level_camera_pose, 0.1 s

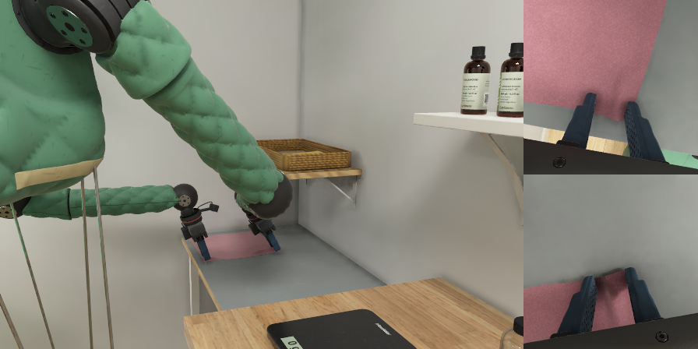R 45 543 1553, 45 88 15, 32 0 -95, 32. L -186 544 1468, 29 95 10, 32 0 -95, 33. Base. Camera 1360, 0 18 98, 100 0 0
R511636638545588515532500405032 L454636617529595510532500405033 B500500500

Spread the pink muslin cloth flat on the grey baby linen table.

R511637638544588515532500405032 L454637617529595510532500405032
